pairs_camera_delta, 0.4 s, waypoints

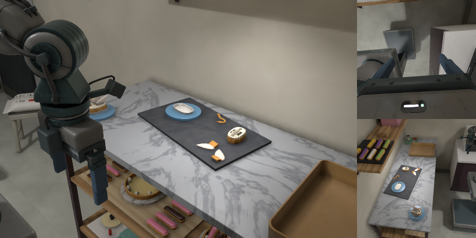R -170 103 521, -2 88 47, 75 33 -57, 110. Base. Camera 1454, 2 -88 -47

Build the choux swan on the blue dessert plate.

position x=+1 y=+0 z=+1 rotation rx=-0.1 ry=-0.1 rz=+0.1 | base forward=+68 left=+0 turn_left=+0.2
